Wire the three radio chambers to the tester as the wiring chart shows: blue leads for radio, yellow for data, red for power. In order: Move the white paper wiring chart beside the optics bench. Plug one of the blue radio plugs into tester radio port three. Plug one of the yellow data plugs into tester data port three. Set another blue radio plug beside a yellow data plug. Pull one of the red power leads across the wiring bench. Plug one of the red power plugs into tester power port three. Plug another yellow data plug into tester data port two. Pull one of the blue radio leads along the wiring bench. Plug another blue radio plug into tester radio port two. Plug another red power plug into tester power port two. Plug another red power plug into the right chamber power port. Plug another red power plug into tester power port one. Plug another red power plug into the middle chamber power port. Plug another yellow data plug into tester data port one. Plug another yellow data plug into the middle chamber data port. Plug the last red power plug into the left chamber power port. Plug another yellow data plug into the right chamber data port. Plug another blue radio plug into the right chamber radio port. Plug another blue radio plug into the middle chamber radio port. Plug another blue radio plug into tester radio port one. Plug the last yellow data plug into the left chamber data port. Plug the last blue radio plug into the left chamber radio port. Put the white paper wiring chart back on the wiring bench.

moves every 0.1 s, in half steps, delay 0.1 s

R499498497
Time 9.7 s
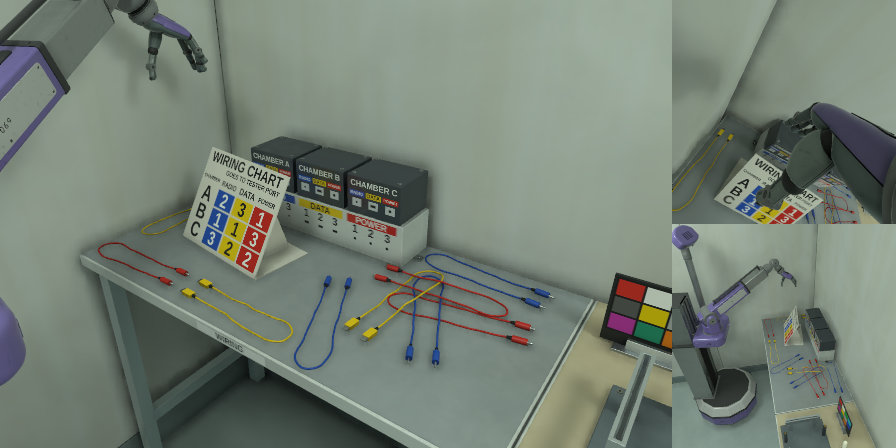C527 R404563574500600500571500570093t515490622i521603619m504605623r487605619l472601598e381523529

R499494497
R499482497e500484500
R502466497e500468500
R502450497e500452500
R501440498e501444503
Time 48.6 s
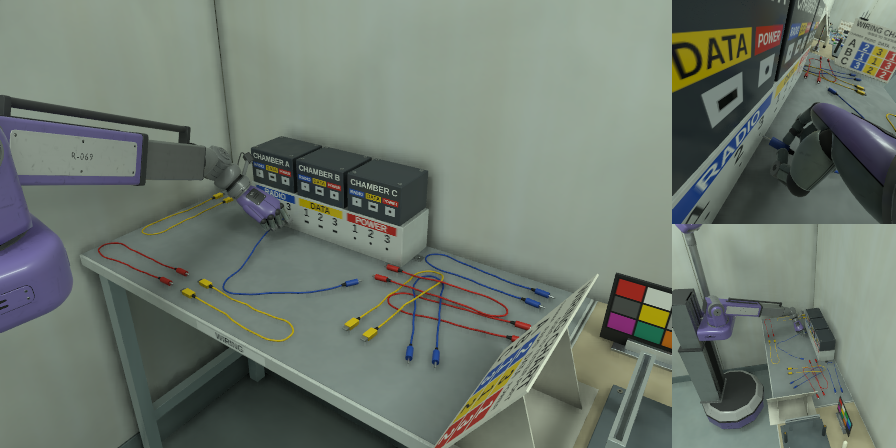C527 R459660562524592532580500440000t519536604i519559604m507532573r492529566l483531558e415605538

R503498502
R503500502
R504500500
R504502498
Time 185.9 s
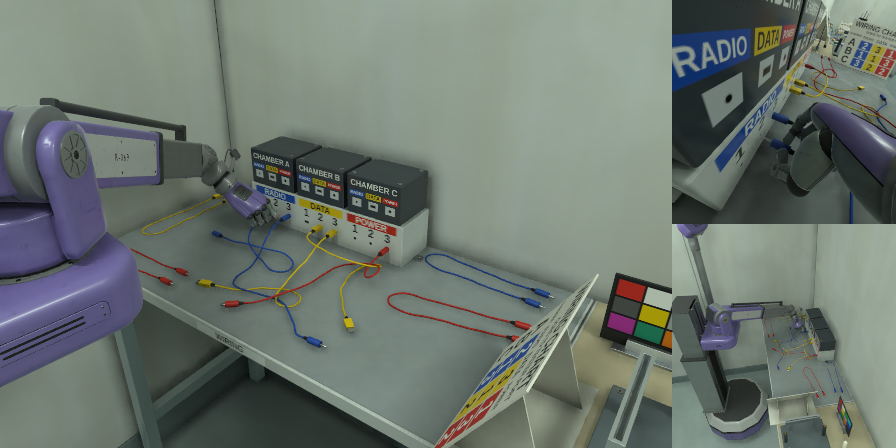C527 R450660569525591533580500441000t519536604i519559604m507532571r492529565l483531558e411607543

hold
hold
R478506505506502501500
R459516509510504504500
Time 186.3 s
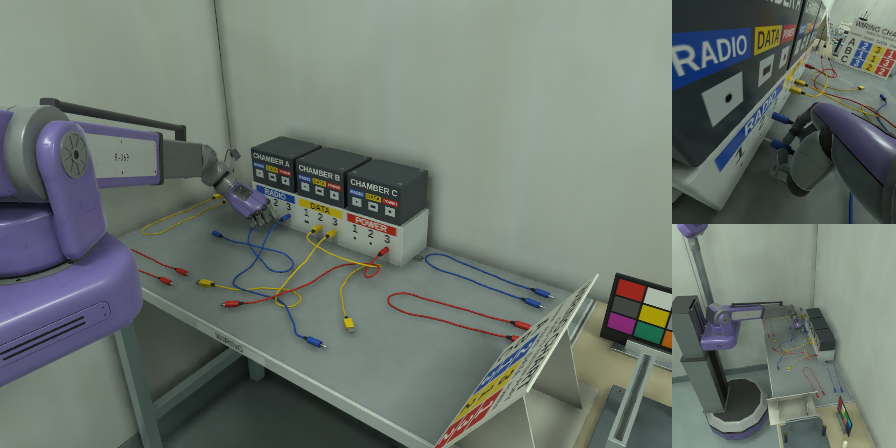C527 R450660569525591533580500441000t518536604i519559604m507532573r492529566l483531559e411607543

R457524508508504503500
R473528505
R489524503502500501500
R497518501
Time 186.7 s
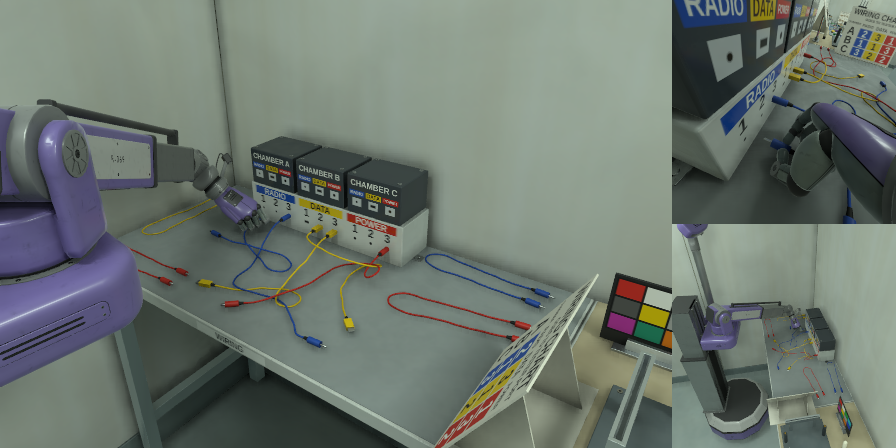C527 R443665571524590536579503439000t518536604i519559604m507532573r492529566l483531559e406611544

R501508498
hold
R501494498t500502499i501495497
R502486497t499503499m500500499r499500498l501500500
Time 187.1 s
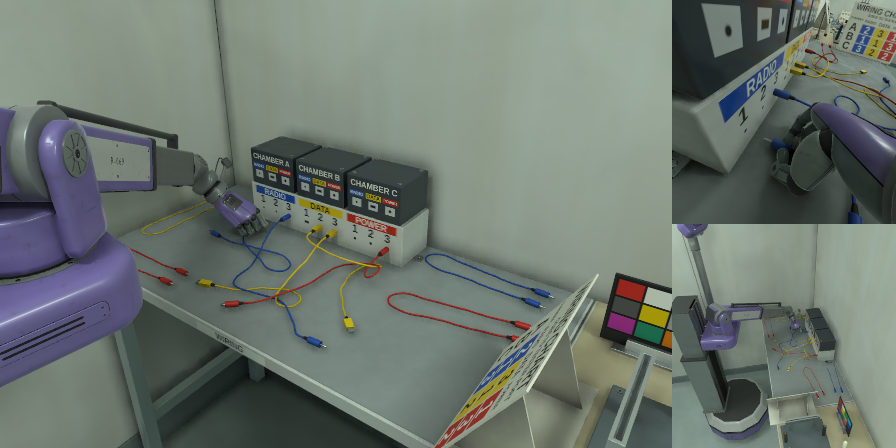C527 R443667571524590537579504439000t519536603i519558604m507532573r492529566l483531559e406612544

R511476493498500499500t500502499m500500498r499500497l501500499
R519470488498500496500t500501499i501496498m500500499l501500500
R525468487498500496500m500500501r500500499
R525470487498500496500l501500502
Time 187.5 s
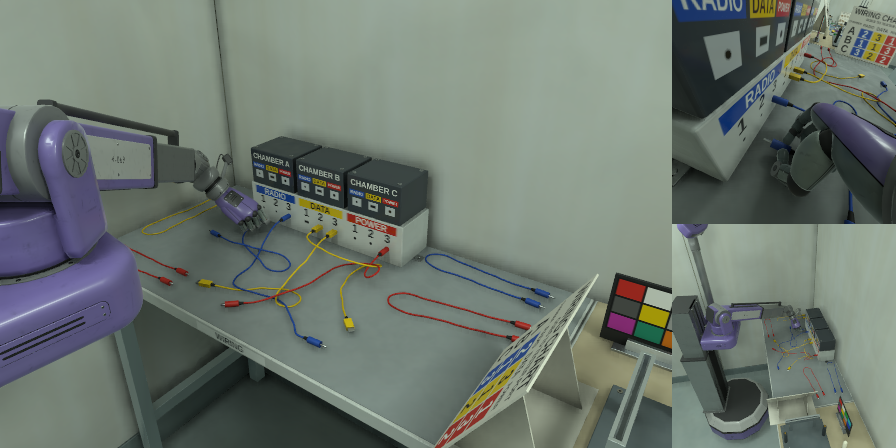C527 R445663570525590536579502439000t518536604i519558604m507532572r492529565l483531558e408608543

R522476488
R516484489
R511490493
hold
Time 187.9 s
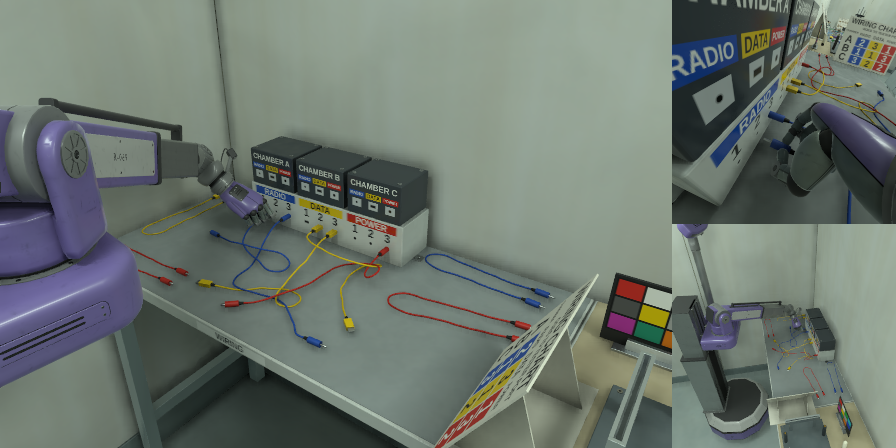C527 R449659568526590535579501439000t518536604i519558604m507532573r492529566l483530559e410606541

hold
hold
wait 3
R504500500501492498500
R507500504499486497500
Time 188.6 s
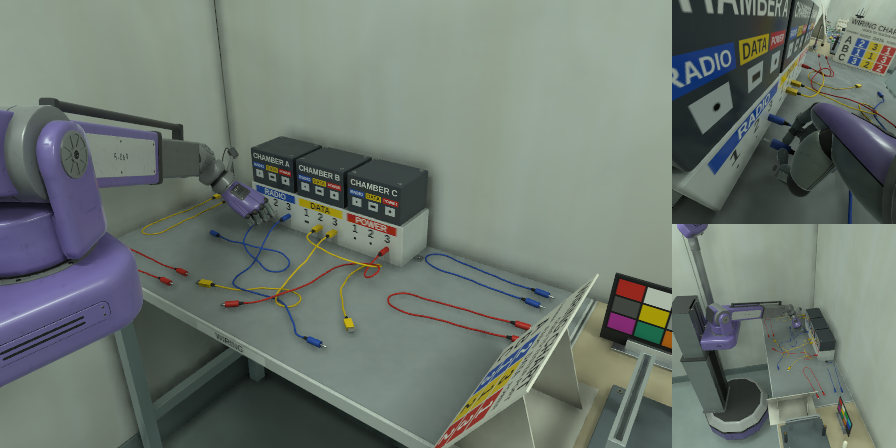C527 R449658568526590535579500439000t518536604i519558604m507532573r492529566l483530559e410606541

R508500505
R507498507500494500500
R506498506
R504498505
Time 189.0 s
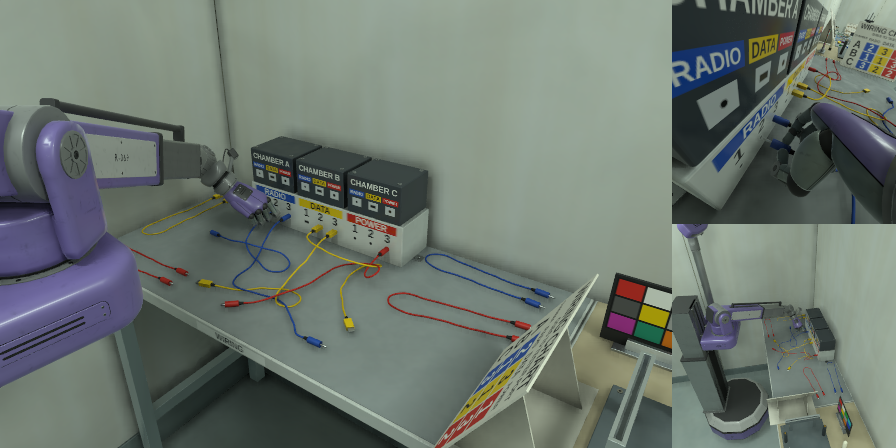C527 R451659570525590536583500445000t518536604i519558604m507532573r492529566l483530559e412606541

hold
R500498500
R501498498
R504498498
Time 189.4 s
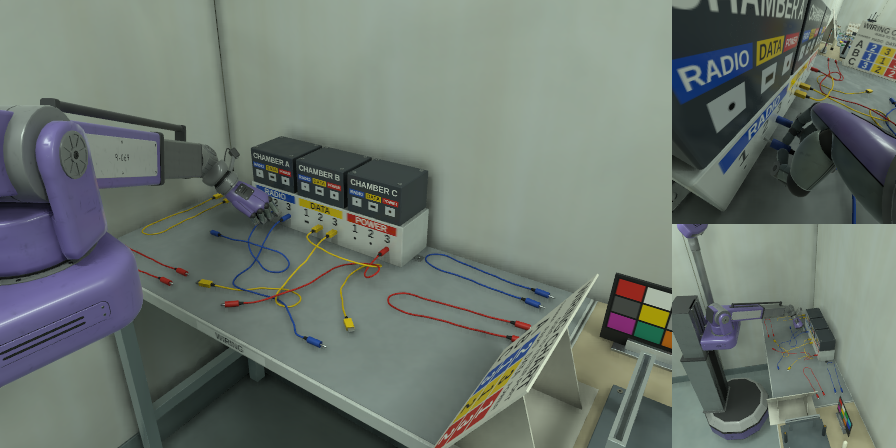C527 R451659570524590536583500445000t518536604i519558604m507532573r492529566l483530559e412606541

R503498499
R500498500
R499498502
R502498501
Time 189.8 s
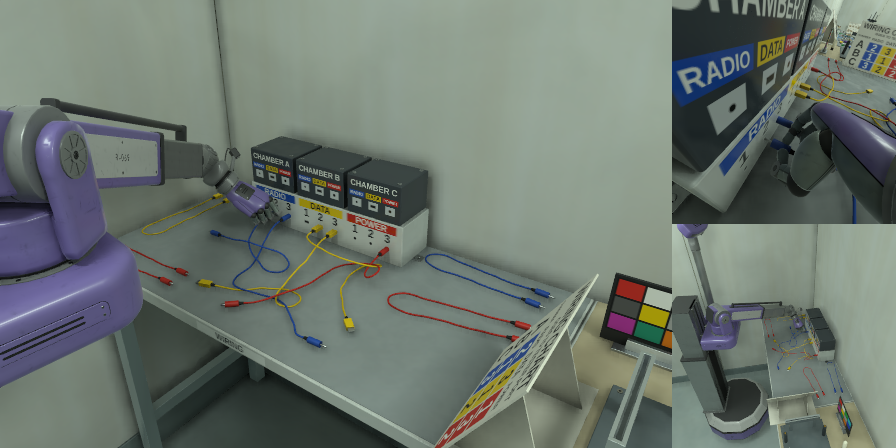C527 R451659571524590536583500445000t518536604i519558604m507532573r492529566l483530559e412606541

hold
hold
hold
R501498498
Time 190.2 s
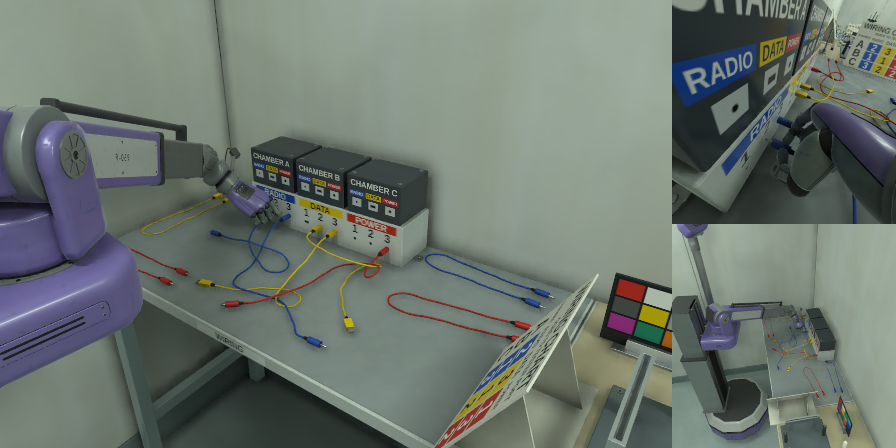C527 R452659571525590536583500445000t518536604i519558604m507532573r492529566l483530559e412606542

hold
hold
R500498500501502498500t500504498i501494497
R502496501504502498500t500505497i501493496m500500499r499500498l501500500
R504498505505504496500t500506496i501492495m500500498l501500499
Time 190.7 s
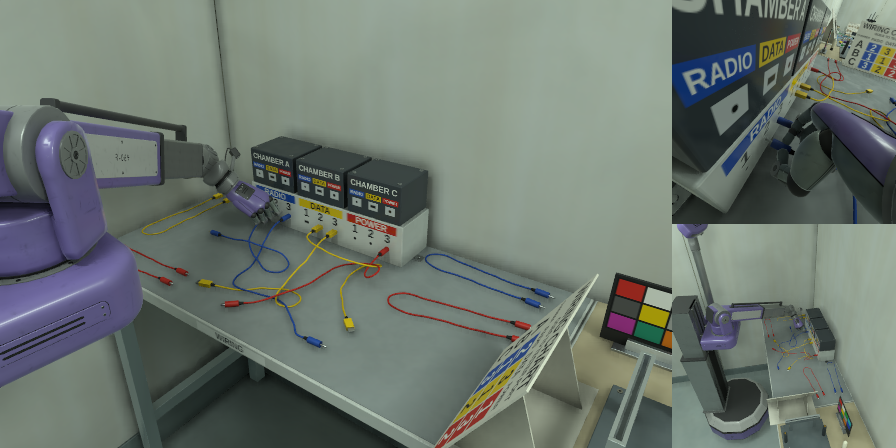C527 R452659571526589537583499444000t518536604i519558604m507532573r492529566l483530559e412606542

R509498508508506495500t501507496
R510500511508508495500t502508496i502492495m500500498r500500498
R510500514509508494500t502510495i502491495r500500498
R510500514505506496500t502511494i502489494
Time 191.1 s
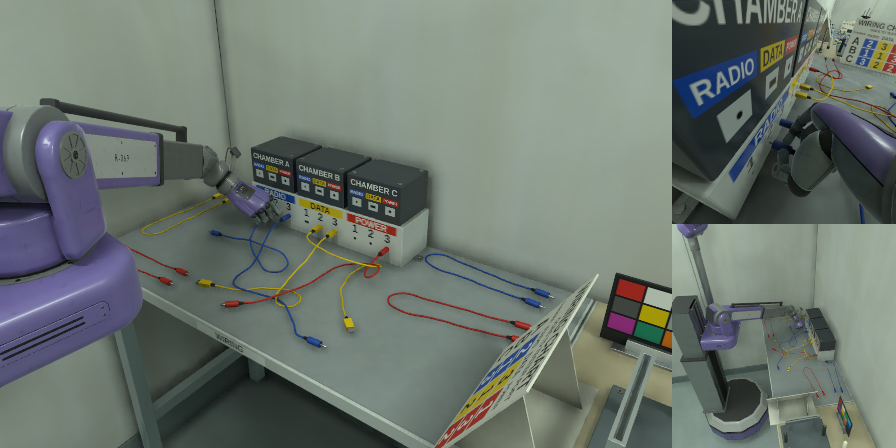C527 R453659573530587540580499440000t517537604i520557603m507532571r492529565l483530557e412608543

R512500515t503513492i502488493l500501500
R511500512t504514491i502487491
Rt504516490i503485490
Rl501500500
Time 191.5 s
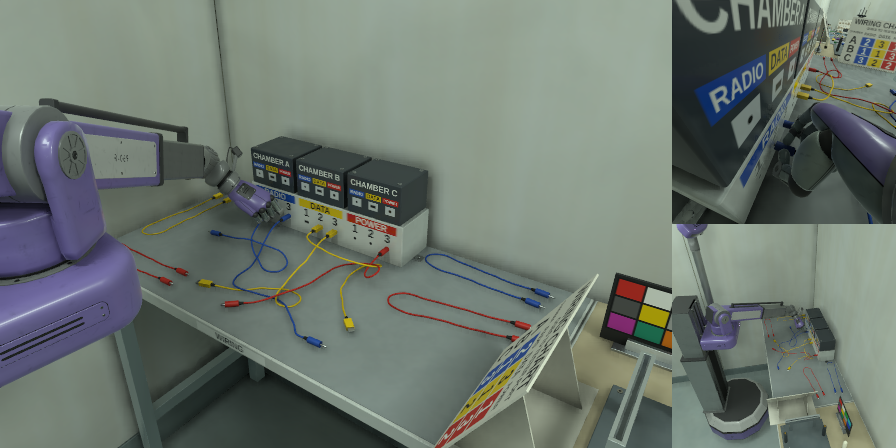C527 R454658574532586540579499439000t516537604i519557603m507532570r492529564l482531557e412608545

hold
hold
hold
R502500501499500502500t502508495i501492496
R499498497498500503500t500500499i499500500r500500501l500500501
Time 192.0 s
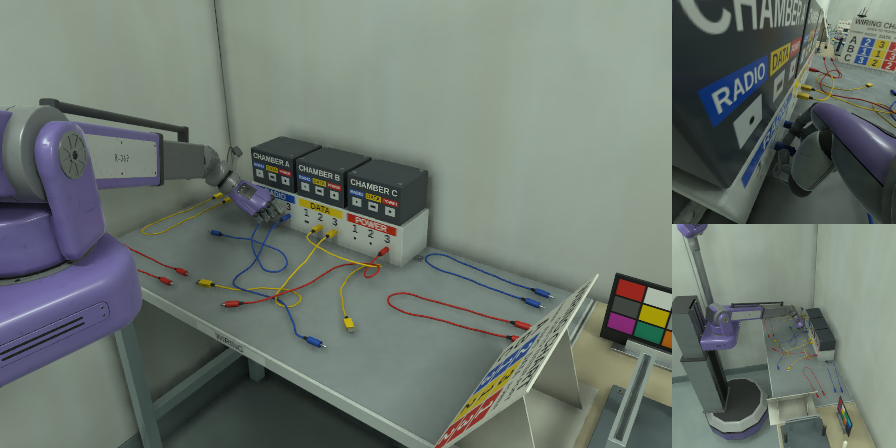C527 R454658574532586540579499439000t516537604i519557603m507532570r492529564l483531557e412608545

Rt500499500i500501500r500500501l500500501
Rt500499500r500500499l501500500
R498504496t500499500i500501500r500500499l500500499
R495508492t500498500i500501500
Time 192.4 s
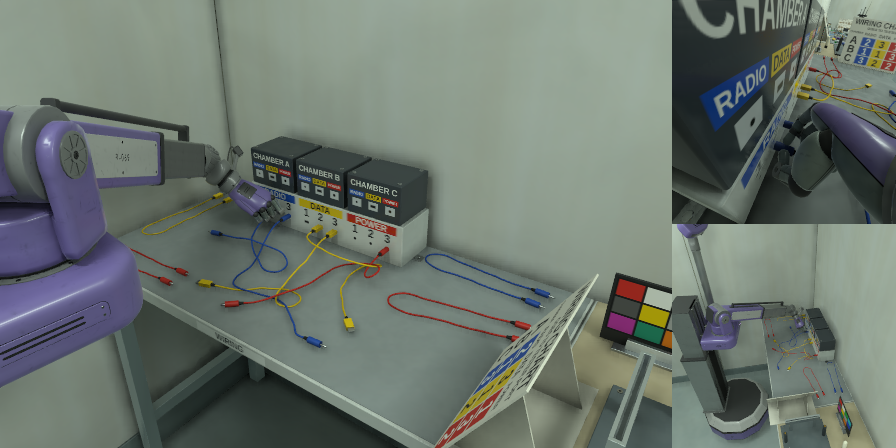C527 R454658574530587539579500439000t516536604i519558603m507532570r492529564l482531557e412608545

R493508489t499494501i499506501m500500501r500500501l500500501
R493504489t500493500i499508502m500500506r499501507l500500502
R494500491t501496500i499507502m499502511r499500506l500501507
Rt502500499i500502501m499503510r499502509l500501510
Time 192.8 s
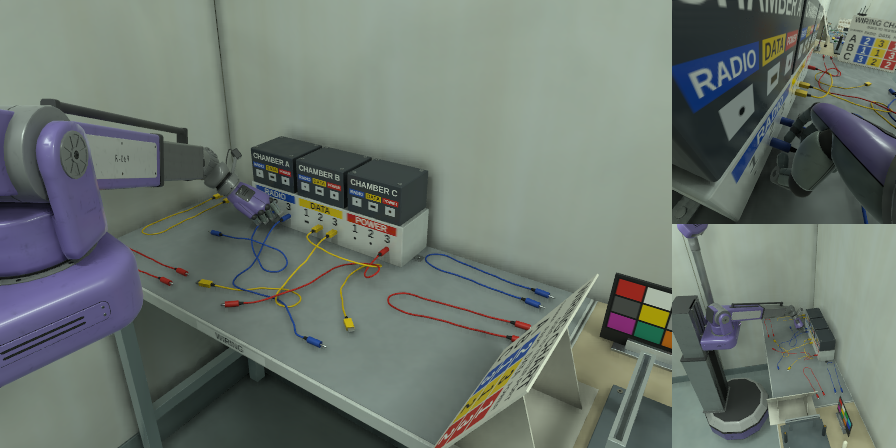C527 R453660572530587539580500439004t516529604i518565604m507532574r492529568l482531558e411609543

Ri500499500m499503509r500502508l500501507
Rt501502500m500503507r500502507l500501508
Rt500505500i500496499r500501503
Rt500504500i500495499m500501502
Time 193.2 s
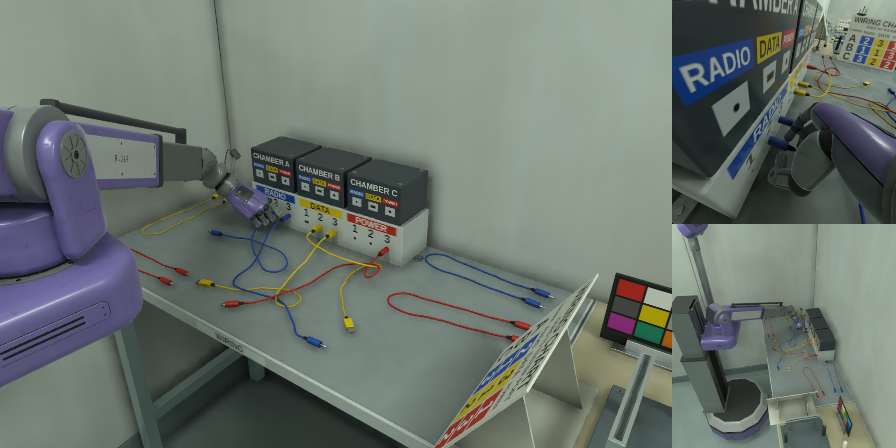C527 R452660572530587539579500439005t518531604i518566605m506536586r491531577l482532569e411609543

hold
R501498498t500502500i501496500
Ri500498500
Rt500502500i500501500
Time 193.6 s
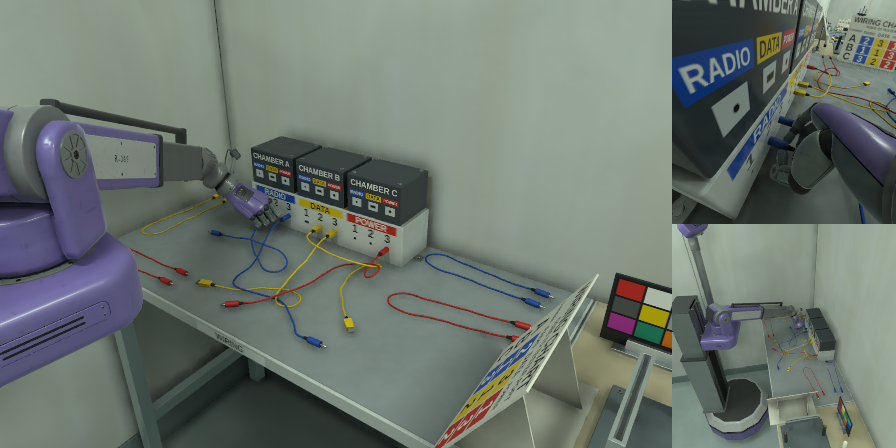C527 R452660572530587539579500439000t517535604i519561605m506536587r491532578l482532570e411609543

Rt500500499i500497498
Rt501506496i502491495m500499497r500499496l501500498
Rt502512492i503485491m500498496l502499496
Rt502515491i503485490m500498496r500499496
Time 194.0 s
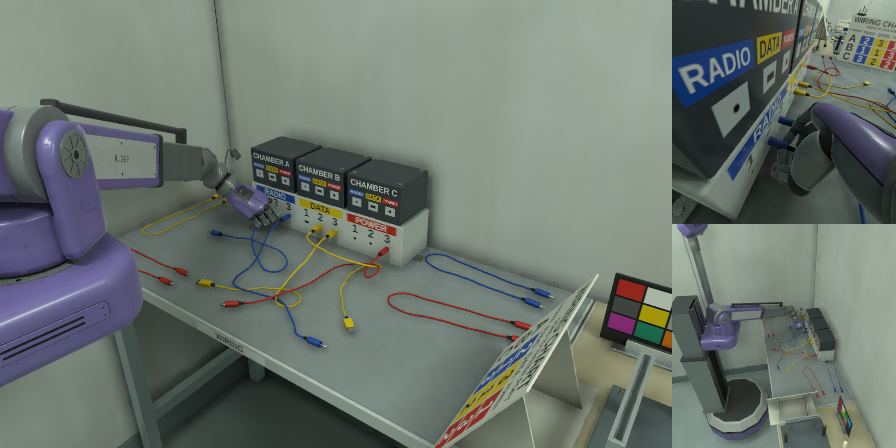C527 R453660572530587539579500439000t518536603i519559603m506535584r492531576l482532568e411609543

Ri503485490m500498496r500499496l502499496
Rm500498496r500499496l501499496
Rm500499496r500499496l501499496
R501496498t501515492m500499496r500499496l501500496
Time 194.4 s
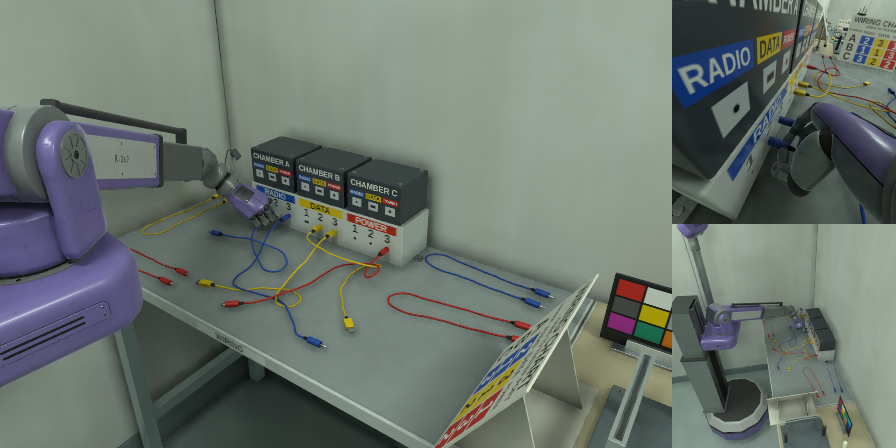C527 R453660572530587539579500439000t518537603i519558603m506533579r492530571l483530562e411609543

Rm501499496r500499496l501500497
Rm501499496r500499496l501500497
Rm500499496r500499496l500500498
hold
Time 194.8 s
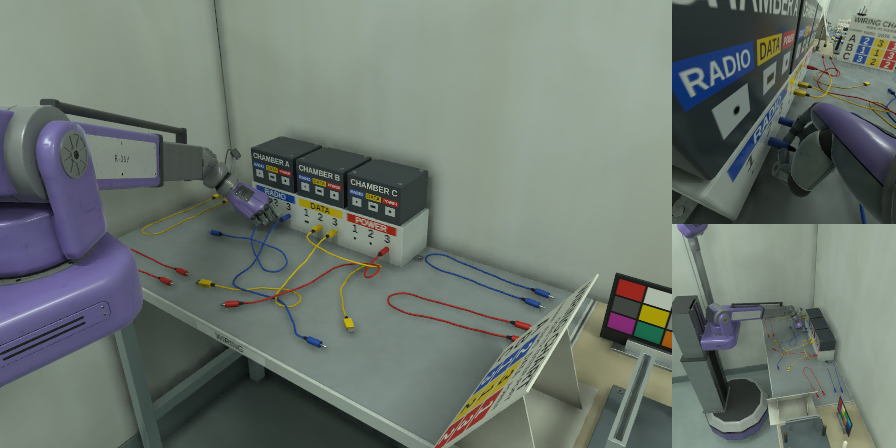C527 R453660572530587539579500439000t517537603i519558603m507532574r492528567l483530558e411608543

R500498500m500500497r500500496l500501499
hold
R501500498
R503500499m500501498r500501497
R503500502
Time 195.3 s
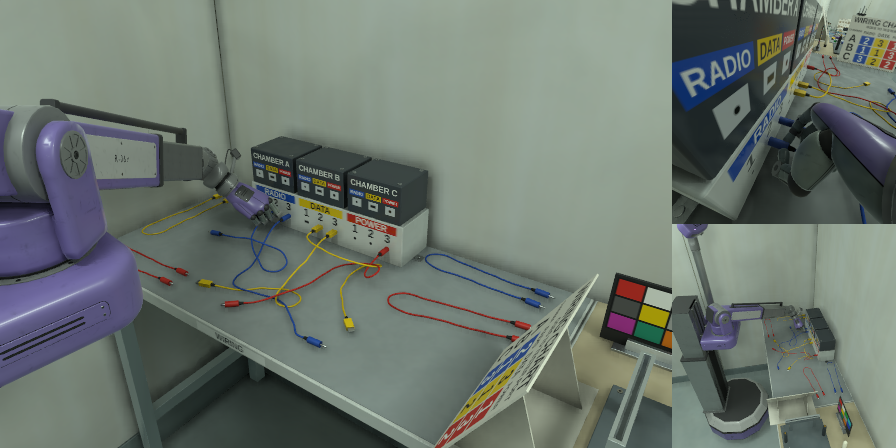C527 R453660572530587540579500439000t517537603i519558603m507532571r492528565l483531557e411609543

R504500505
R506500506
R507500507
R508502510
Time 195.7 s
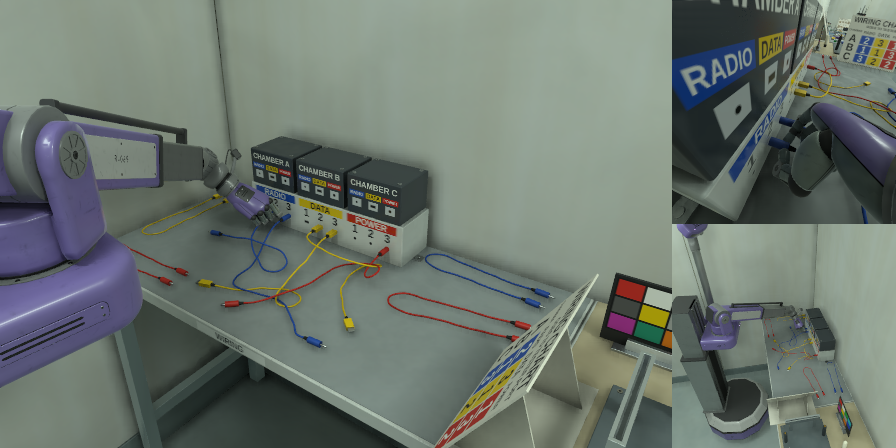C527 R453660572531587540579500439000t516537603i519558603m507533570r492529564l483531556e412609544

hold
hold
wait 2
Rt505514491i503485491
hold
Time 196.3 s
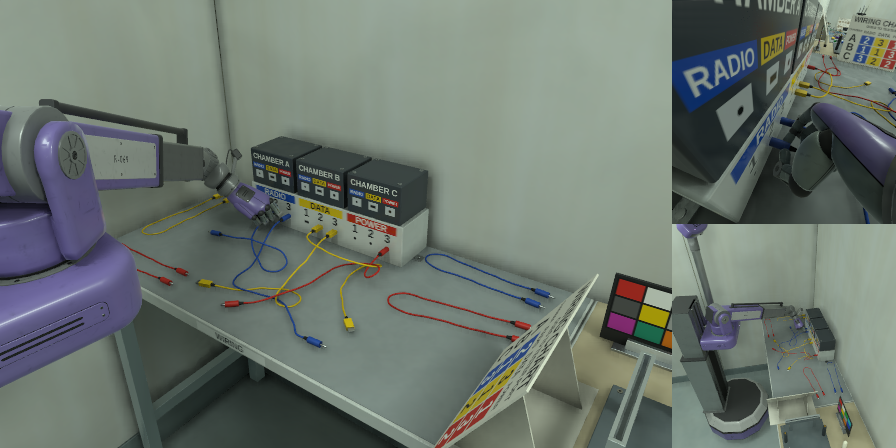C527 R453660573531586540579500439000t516537603i519558603m507533570r492529564l483531556e412609544

R506500509
hold
hold
R502502504t502507496i501492496r500500499
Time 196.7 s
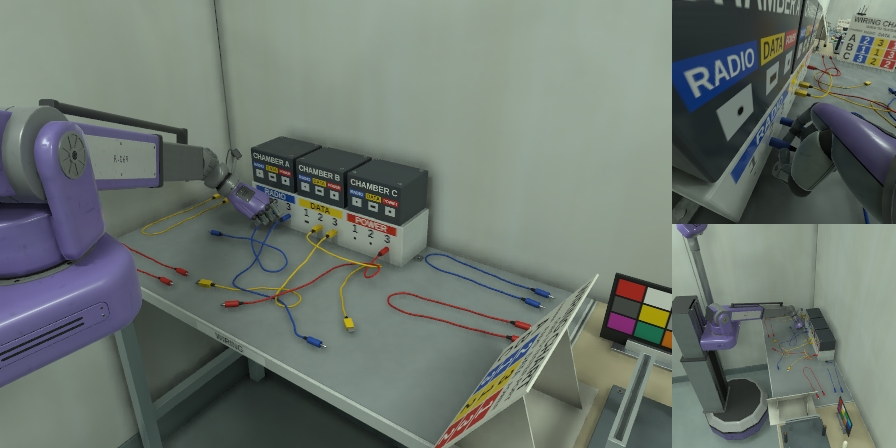C527 R453660573531586540579500439000t517537603i519558603m507533570r492529564l483531556e412609544

R500502500t500500501i500500499r500500501l500500501
R499500497t500499500i500501500r499500500l499500500
R499498497r500500499l500500499
R500494496t500499499r500500499l501500500
